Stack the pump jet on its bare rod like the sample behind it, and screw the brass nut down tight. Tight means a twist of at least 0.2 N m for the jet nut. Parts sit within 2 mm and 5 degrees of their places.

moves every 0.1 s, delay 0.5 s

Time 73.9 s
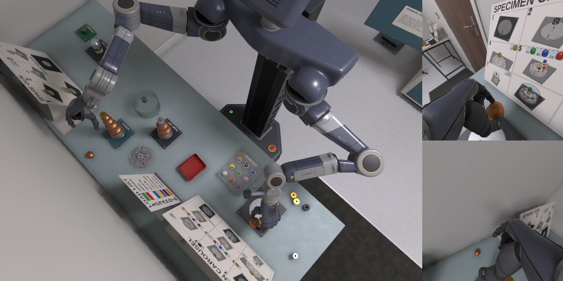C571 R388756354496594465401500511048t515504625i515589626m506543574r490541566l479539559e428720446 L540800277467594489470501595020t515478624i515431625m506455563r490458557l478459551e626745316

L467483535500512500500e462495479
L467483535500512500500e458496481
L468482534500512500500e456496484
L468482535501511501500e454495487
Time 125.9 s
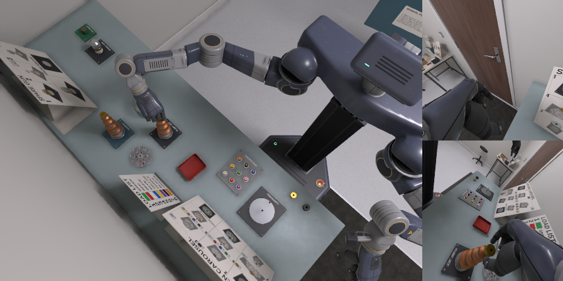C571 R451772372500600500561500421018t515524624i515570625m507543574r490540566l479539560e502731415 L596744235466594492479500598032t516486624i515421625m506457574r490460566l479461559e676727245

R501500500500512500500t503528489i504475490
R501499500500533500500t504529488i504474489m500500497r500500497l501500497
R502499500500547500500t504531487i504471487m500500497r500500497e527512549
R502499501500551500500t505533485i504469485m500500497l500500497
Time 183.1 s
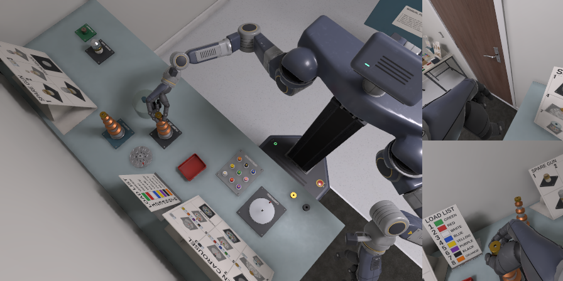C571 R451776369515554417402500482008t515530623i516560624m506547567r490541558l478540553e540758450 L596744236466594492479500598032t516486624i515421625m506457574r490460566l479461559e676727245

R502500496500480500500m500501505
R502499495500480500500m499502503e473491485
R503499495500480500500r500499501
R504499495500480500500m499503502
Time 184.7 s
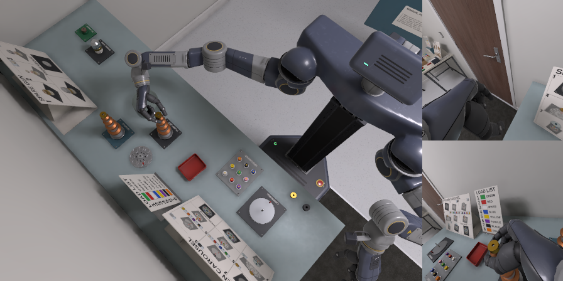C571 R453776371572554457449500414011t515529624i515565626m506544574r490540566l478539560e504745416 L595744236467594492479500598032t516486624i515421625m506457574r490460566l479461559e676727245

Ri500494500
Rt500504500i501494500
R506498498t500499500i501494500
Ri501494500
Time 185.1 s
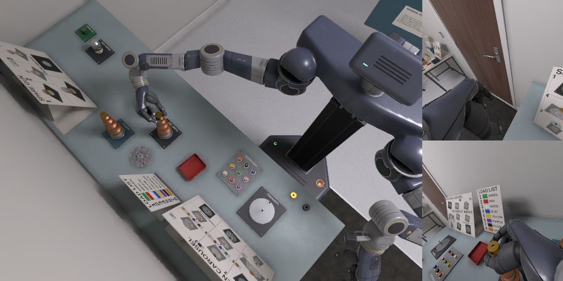C571 R453776371573554458450500413011t515529624i515565626m506544574r490540566l478539560e503745416 L596744236467594492479500598032t516486624i515421625m506457574r490460566l479461559e676727245

Rt500508498i501492498
Rt502525491i504477489m500499499r500500498l501500498
Rt505539481i508465478m500500497r500500497
Rt505542477i508463475l501501497
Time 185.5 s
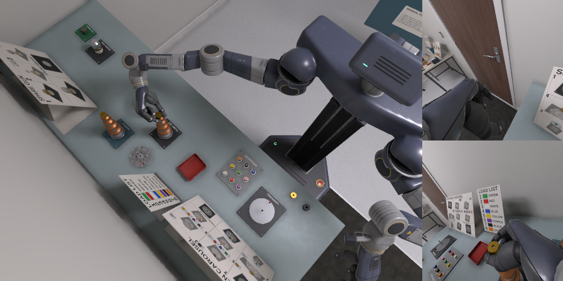C571 R453776370573554458450500413004t515532625i516558626m506544573r490540566l478539560e503745415 L595744236467594492479500598032t516486624i515421625m506457574r490460566l479461559e676727245

R505497500500504501500t505541477i506469479m500500497r500500497l501500497
R504496501500512501500t504539479i506472483m500500498r500500497e520511535
R503496502500518501500m500500498l500500498e528514543
R503496502500520501500r500500497l500500498e530515539
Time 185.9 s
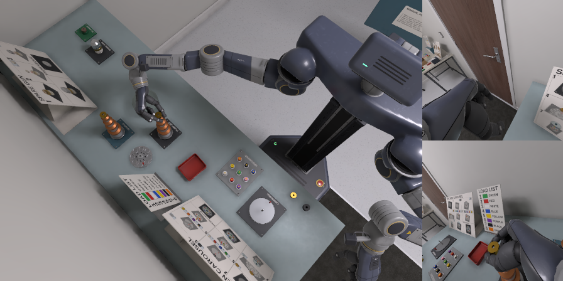C571 R453777370573554459450500413000t515534624i517553625m506544571r490540565l479539559e503745415 L595744236467594492479500598032t516486624i515421625m506457574r490460566l479461559e676727245

R502497501500520501500e530515533
R502497501499520501500t505536480i506470481m501498500r500501497l500501498
R502497502499521501500
R502497502500521501500
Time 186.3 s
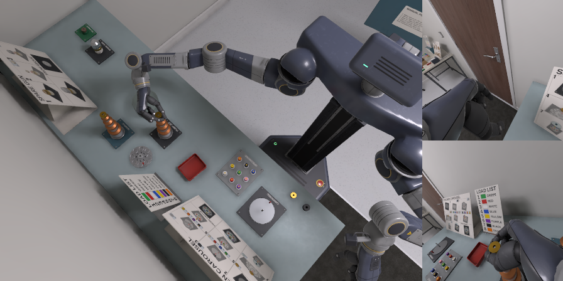C571 R453777369568554451441501419000t516537623i518549622m506548566r490540561l479539556e511749427 L596744235466594493479500598032t516486624i515421625m506457574r490460566l479461559e676727245

R502497502500521501500m500498500r499501498l500501498e528507520
R502497502499521500500
R502497503499521500500
R502497503500521501500t505536480i506471482r500502499l500501499
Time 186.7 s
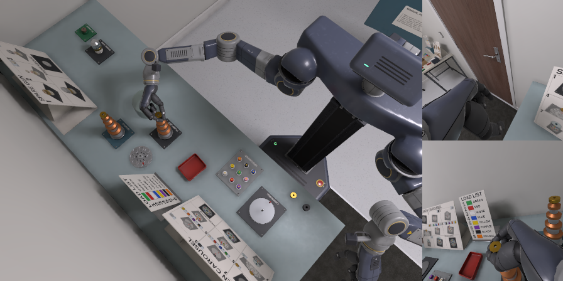C571 R453777369551555434421501439000t515538622i518550623m506548564r490540558l479540553e523756440 L596744235466594492479500598032t516486624i515421625m506457574r490460566l479461559e676727245

R503497503500516501500e520497513
R503497503499508501500
hold
hold
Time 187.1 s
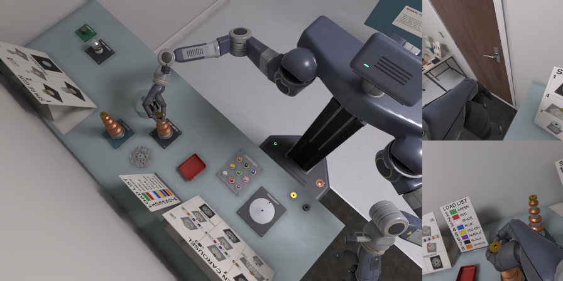C571 R452777368530555422406501465000t516538622i518549623m506548564r490541556l478541551e535759447 L596744235467594492479500598032t516486624i515421625m506457574r490460566l479461559e676727245

Rt503528486i504477487
Rt501510497i501491497m500499500
Rt500499500i500501500m500500501
Rt500498500i500501500
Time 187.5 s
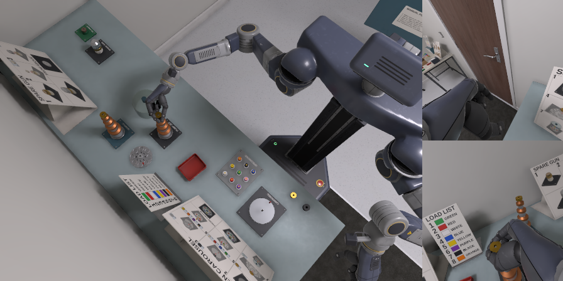C571 R451777368516554418402500481000t516539622i518550623m506548563r490543556l478542551e539758450 L596744235467594492479500598032t516486624i515421625m506457574r490460566l479461559e676727245

Rt500497500i500501499
Rt500496500i500501499
Rt500493501i499507500m500500502r500498504l500498503
Rt499494501i498510500m500497505r500499504l500499503
Rt499496501i497511501m500495509r500498507l501498506
Rt499498501i498505501m500497506r500500504l501499503
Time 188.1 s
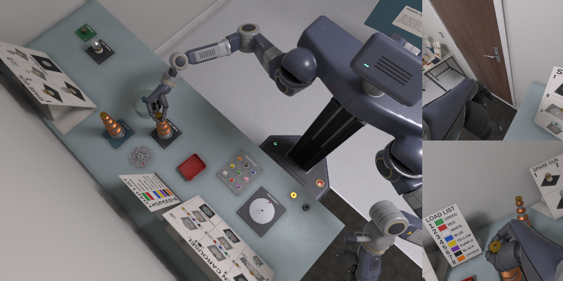C571 R451776368516554418402500481000t516536623i517555624m506548564r490543556l478542551e539758450 L596744236466594492479500598032t516486624i515421625m506457574r490460566l479461559e676727245

Rm500499504l501498504
R501500498500494500500m500500505r500500502l501499503
R501500498500487500500i500499500m500500506r500500502
R501499497500483500500r500500502
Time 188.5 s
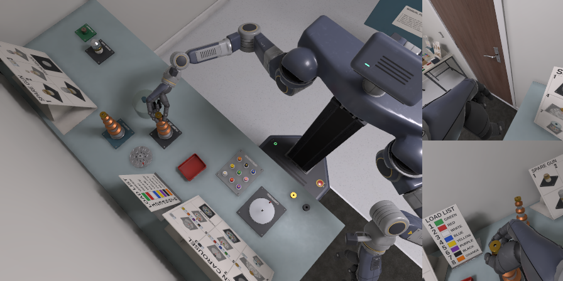C571 R452776369515554417402500482010t516530624i516563624m506547567r490542559l478541553e540758450 L596744236466594492479500598032t516486624i515421625m506457574r490460566l479461559e676727245

R502499496500483500500m500500506r500500502l500500501
R503499496500483500500e477493487
R503499496500483500500m499501504r500499501e476491486
R504499495500483500500e476492484
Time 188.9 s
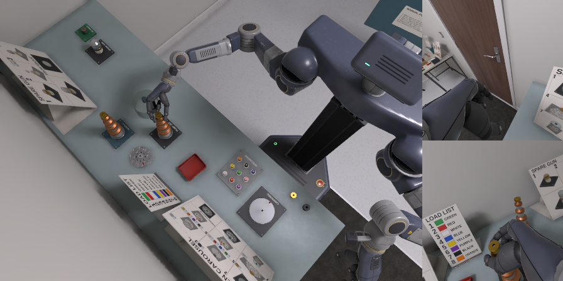C571 R451776369520555419403500477011t515529624i515566625m506543572r490541563l479539558e537759448 L596744236466594492479500598032t516486624i515421625m506457574r490460566l479461559e676727245

R504499495500483501500e475491482
R504499495500483501500
R504499495500483500500m500502503
R504499495500482500500
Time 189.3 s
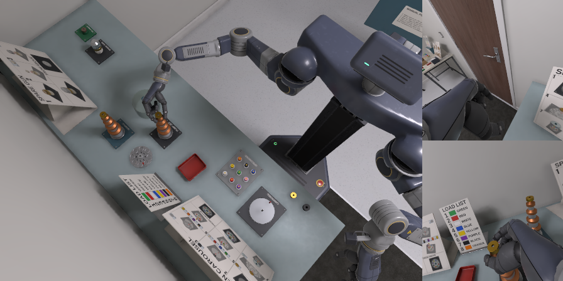C571 R452776370539555426412500453010t515529624i515566625m507542576r490541565l479539559e527756443 L595744236466594492479500598032t516486624i515421625m506457574r490460566l479461559e676727245

R504498494500483500500m500502503
R504498494500489500500
R505498495
hold
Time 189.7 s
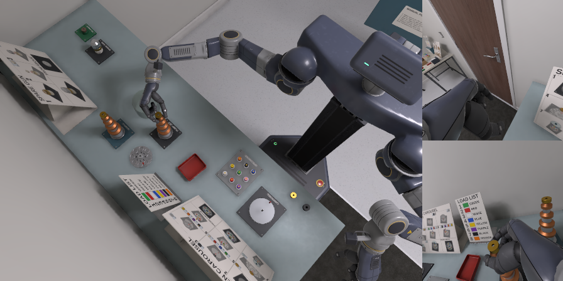C571 R452776371555555437425500434010t515529624i515566625m506542575r490540566l479539559e517752434 L596744236466594492479500598032t516486624i515421625m506457574r490460566l479461559e676727245

hold
Rt500505500i500496500m500500501
hold
Rt500505500i500495500m500499500
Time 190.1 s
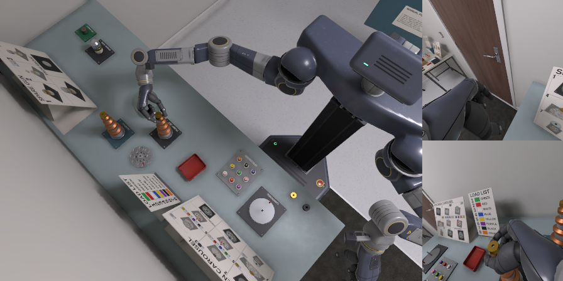C571 R452776370566554448438500421011t515529624i515566625m506543574r490540566l479539559e510749426 L595744236467594492479500598032t516486624i515421625m506457574r490460566l479461559e676727245

Rt500505500i501495500
Rt500499500i501495500
Ri501495500
Rt500499499i500495500
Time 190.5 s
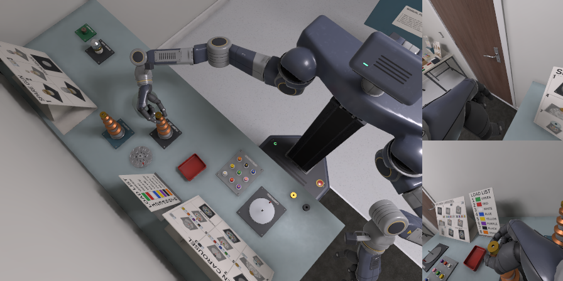C571 R452776370566554448439500421009t515531624i515564625m506544574r490540566l479539559e510749426 L596744236467594492479500598032t516486624i515421625m506457574r490460566l479461559e676727245

Rt500503500i500499500
Rt501519494i502485494m500500499r500500499l500501499
Rt504533486i506471484m500500497r500500497l501500498
Rt505542477i508463476l501500497
